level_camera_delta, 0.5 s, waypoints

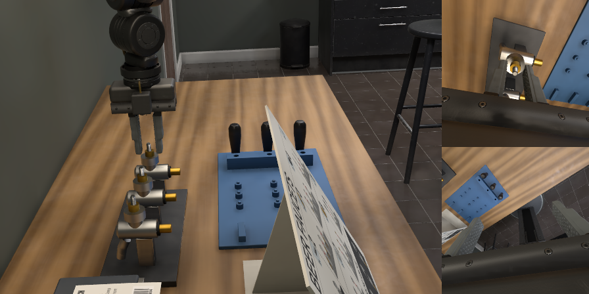R 98 41 1326, 0 100 0, 36 0 93, 110. L -151 424 990, 0 100 0, 100 0 1, 26. Camera 552, -2 40 92, 100 5 0

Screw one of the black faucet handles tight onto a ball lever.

R500500500 L505471506500500500500
